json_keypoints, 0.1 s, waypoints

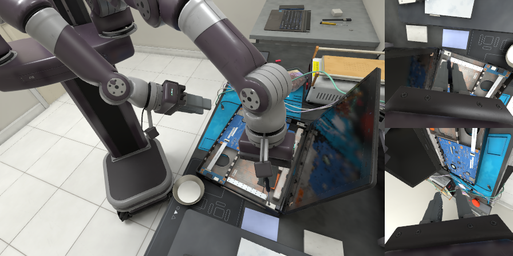R 432 326 936, 14 86 -49, -60 -32 -73, 31. L 658 377 875, 23 7 -97, -74 -64 -22, 11. Camera 811 177 1291, -66 19 -73, 38 92 -10
{"right": {"points": [414.8, 222.6, 994.4, 446.9, 334.0, 954.4, 416.3, 317.8, 917.0]}, "left": {"points": [630.8, 369.3, 992.0, 646.4, 367.3, 872.0, 669.4, 387.3, 878.8]}}

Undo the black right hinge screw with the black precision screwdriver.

{"right": {"points": [415.1, 222.8, 994.6, 447.2, 334.0, 954.0, 416.7, 317.5, 916.6]}, "left": {"points": [631.0, 370.5, 988.1, 654.5, 368.0, 870.0, 658.4, 387.5, 872.0]}}
